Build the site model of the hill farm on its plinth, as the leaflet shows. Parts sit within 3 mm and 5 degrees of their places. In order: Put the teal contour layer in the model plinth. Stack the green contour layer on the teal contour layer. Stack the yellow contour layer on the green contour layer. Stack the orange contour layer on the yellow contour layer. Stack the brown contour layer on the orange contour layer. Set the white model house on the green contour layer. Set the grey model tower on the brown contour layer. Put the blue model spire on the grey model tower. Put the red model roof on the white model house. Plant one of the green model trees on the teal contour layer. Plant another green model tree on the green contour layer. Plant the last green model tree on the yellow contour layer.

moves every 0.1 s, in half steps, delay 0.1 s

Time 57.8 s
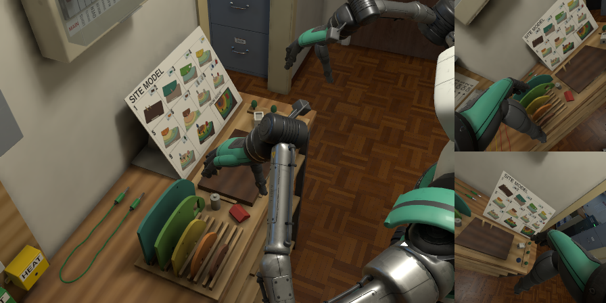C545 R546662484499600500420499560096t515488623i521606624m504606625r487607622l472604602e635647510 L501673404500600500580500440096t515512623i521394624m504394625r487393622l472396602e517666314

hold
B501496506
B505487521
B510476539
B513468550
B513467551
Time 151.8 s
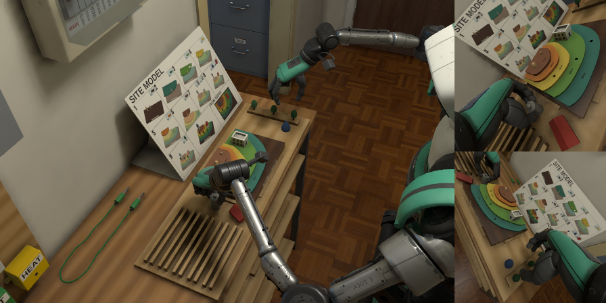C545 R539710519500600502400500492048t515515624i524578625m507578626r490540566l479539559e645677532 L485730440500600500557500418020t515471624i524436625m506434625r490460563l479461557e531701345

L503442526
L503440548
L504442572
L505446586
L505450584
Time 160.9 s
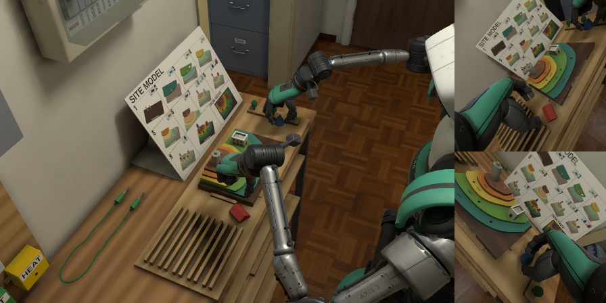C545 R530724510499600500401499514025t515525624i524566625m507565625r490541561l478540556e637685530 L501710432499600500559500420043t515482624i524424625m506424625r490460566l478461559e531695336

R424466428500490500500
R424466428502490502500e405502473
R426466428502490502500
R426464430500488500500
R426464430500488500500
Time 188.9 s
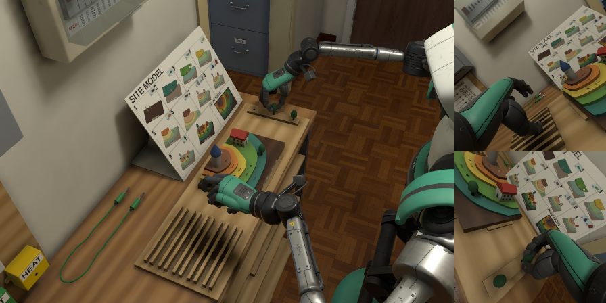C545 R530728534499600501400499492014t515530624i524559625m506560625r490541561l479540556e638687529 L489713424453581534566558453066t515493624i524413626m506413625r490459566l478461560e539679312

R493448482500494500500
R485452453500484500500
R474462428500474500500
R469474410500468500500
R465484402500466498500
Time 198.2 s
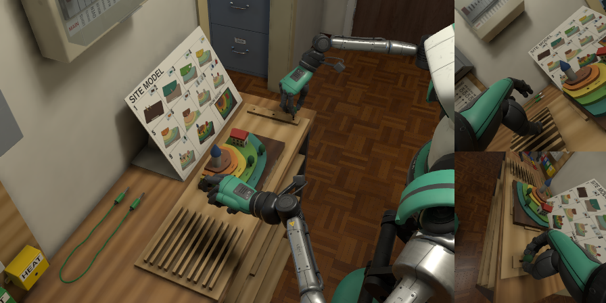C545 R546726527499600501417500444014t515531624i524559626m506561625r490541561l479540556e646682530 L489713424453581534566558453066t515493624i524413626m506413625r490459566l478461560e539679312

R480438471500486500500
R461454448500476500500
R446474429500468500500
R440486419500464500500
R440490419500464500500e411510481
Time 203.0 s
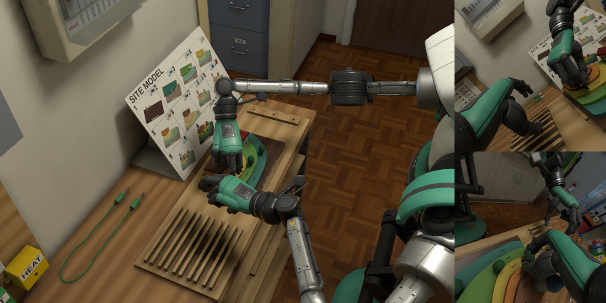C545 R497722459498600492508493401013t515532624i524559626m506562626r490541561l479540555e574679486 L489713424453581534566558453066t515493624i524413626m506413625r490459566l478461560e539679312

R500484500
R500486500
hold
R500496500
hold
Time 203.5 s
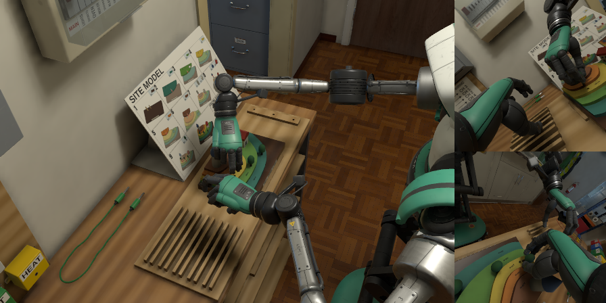C545 R496719459498600492508493401013t515532624i524559626m506562626r490541561l479540555e574678486 L489713424453581534566558453066t515493624i524413626m506413625r490459566l478461560e539679312

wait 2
R502502498504500498500
R502504498508500498500
R502504500506500498500
R502504500504500498500
R500504500
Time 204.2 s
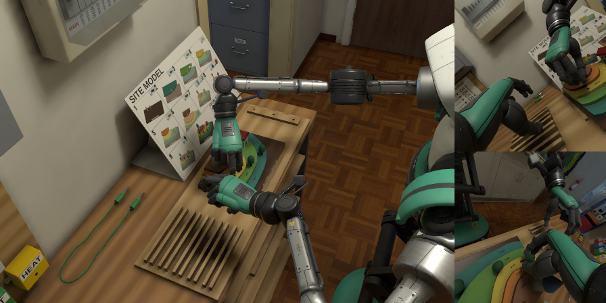C545 R497720459499600496508496400013t515532624i524559626m506562626r490541561l479540555e573678486 L489713424453581534566558453066t515493624i524413626m506413625r490459566l478461560e539679312

R500502500
R500502500
hold
hold
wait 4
R502502498
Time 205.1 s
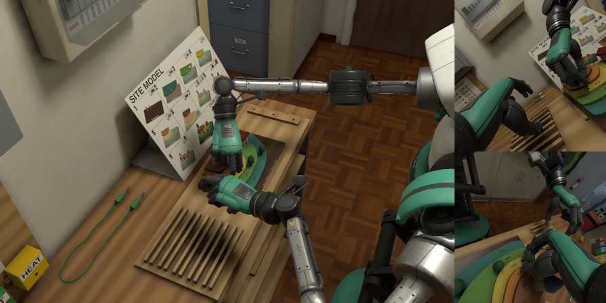C545 R497720459500600497508497400013t515532624i524559626m506562626r490541561l479540555e573678486 L489713424453581534566558453066t515493624i524413626m506413625r490459566l478461560e539679312

R502506498
R500508500
R500508500
R500508500
R500508500e500498504
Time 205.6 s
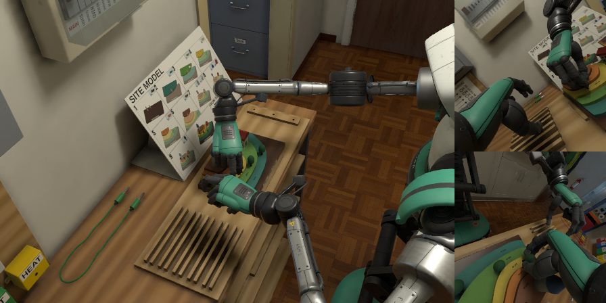C545 R497722459500600497508497400013t515532624i524559626m506562626r490541561l479540555e573679485 L489713424453581534566558453066t515493624i524413626m506413625r490459566l478461560e539679312

hold
hold
hold
hold
R502500500
hold
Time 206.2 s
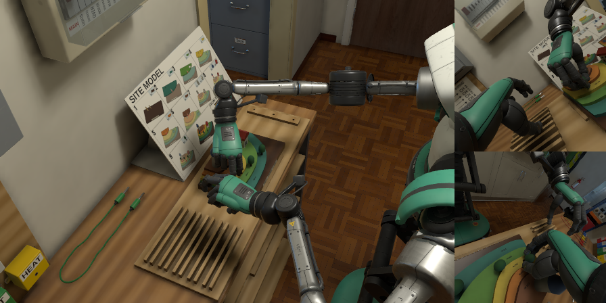C545 R497723459500600497508497400013t515532624i524559626m506562626r490541561l479540555e573679486 L489713424452581534566558453066t515493624i524413626m506413625r490459566l478461560e539679312

R500500500
hold
hold
R500502500t499503499i500499500
Rt500501500m500499500
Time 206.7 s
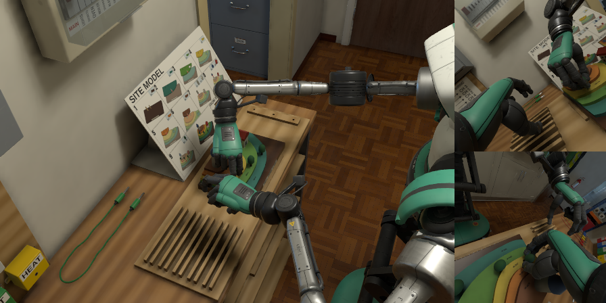C545 R497723459500600497508497400013t515532624i524559626m506562626r490541561l479540555e573679486 L489713424453581534566558453066t515493624i524413626m506413625r490459566l478461560e539679312

R502502500t500499500i500501500m500501500
R502496500t500498500i500502500m500502500
R504472502t500498500i500503500m500502500
R510444507t500497500i500503500m500503500
R535436522t500495500i500508500m500505500r500500501l500500501
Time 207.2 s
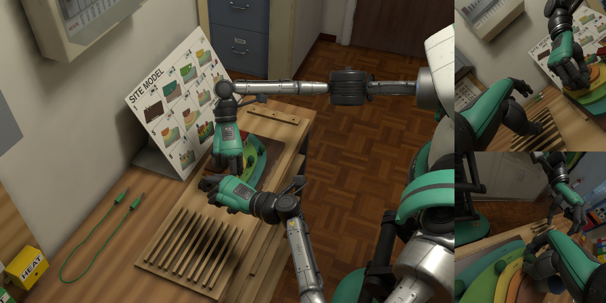C545 R497721459500600497508497400017t515530624i524561626m506564626r490541561l479540555e574679487 L489713424453581534566558453066t515493624i524413626m506413625r490459566l478461560e539679312

R558442537t500491500i500511500m500509500r500500502l500500502
R574448546t500493500r500500504
R576448548r500499503l500500502
R577450548r500500502l500500502e556502567
R576450546m500500499r500500502
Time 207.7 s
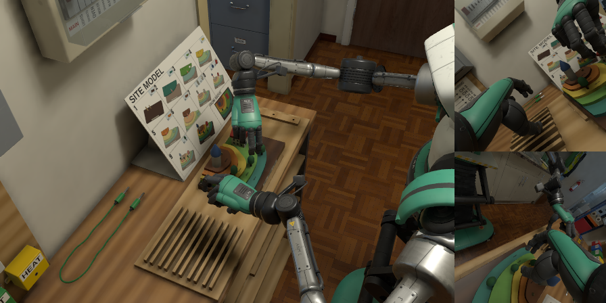C545 R511706468499600497508497400036t515521625i524572626m506573626r490540564l478540558e585681504 L489713424453581534566558453066t515493624i524413626m506413625r490459566l478461560e539679312

R570456544
R560466537
R541488524
R521510511
R508514504
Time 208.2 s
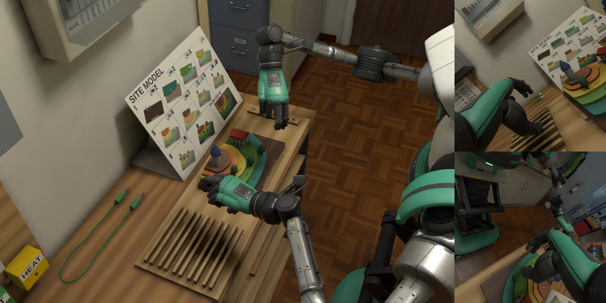C545 R528696479499600497508497400037t515521625i524572626m506573625r490540566l478540559e597682516 L489713424452581534566558453066t515493624i524413626m506413625r490459566l478461560e539679312

hold
hold
hold
R500500500
hold
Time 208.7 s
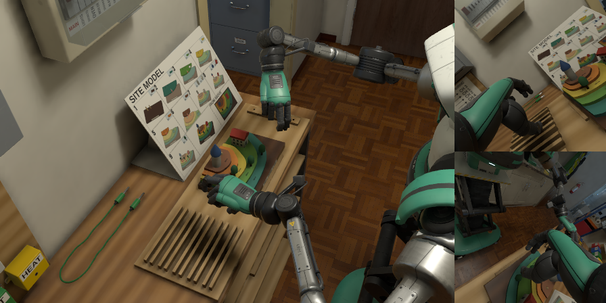C545 R529698479500600497508497400037t515521625i524572626m506573625r490540566l478540559e598683517 L489713424453581534566558453066t515493624i524413626m506413625r490459566l478461560e539679312

hold
hold
hold
hold
hold
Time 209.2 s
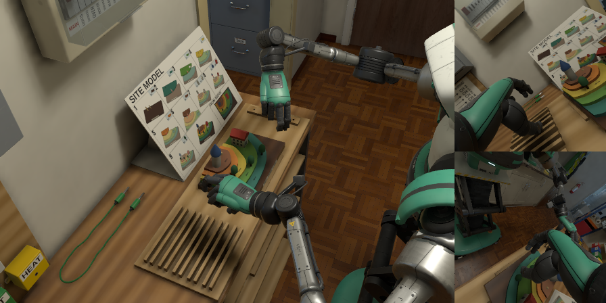C545 R529698479500600497508497400037t515521625i524572626m506573625r490540566l478540559e598683517 L489713424453581534566558453066t515493624i524413626m506413625r490459566l478461560e539679312

done
